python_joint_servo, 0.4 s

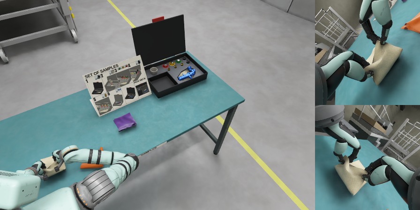R joints 27 42 -37 129 51 -81 74, 418 -93 84, 6 29 -96, 95 29 14, 0, tips 14 38 102, 18 46 105, 4 44 103. L joints 65 33 -78 117 52 -96 114, 418 -9 61, 7 -5 -100, -96 28 -8, 1, tips 14 -35 103, 17 -48 104, 3 -49 105. Torso joints 285. Base. Camera -341 -273 1180, 57 -34 -75, -51 -86 0
right.servo_j([0.472, 0.738, -0.647, 2.244, 0.884, -1.420, 1.293])
right.gripper.move(0.000)
right.move_thumb(0.014, 0.038, 0.102)
right.move_index(0.018, 0.046, 0.105)
right.move_middle(0.004, 0.044, 0.103)
left.servo_j([1.140, 0.579, -1.359, 2.040, 0.908, -1.680, 1.988])
left.gripper.move(0.001)
left.move_thumb(0.014, -0.035, 0.103)
left.move_index(0.017, -0.048, 0.104)
left.move_middle(0.003, -0.049, 0.105)
torso.move(0.285)
base.move(0.000, 0.000, 0.000)

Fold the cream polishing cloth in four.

right.servo_j([0.487, 0.735, -0.647, 2.212, 0.908, -1.410, 1.281])
right.move_thumb(0.015, 0.049, 0.097)
right.move_index(0.017, 0.036, 0.100)
right.move_middle(0.004, 0.041, 0.102)
left.servo_j([1.143, 0.581, -1.355, 2.017, 0.919, -1.652, 1.962])
left.gripper.move(0.000)
left.move_thumb(0.015, -0.047, 0.097)
left.move_index(0.017, -0.039, 0.100)
left.move_middle(0.004, -0.045, 0.102)
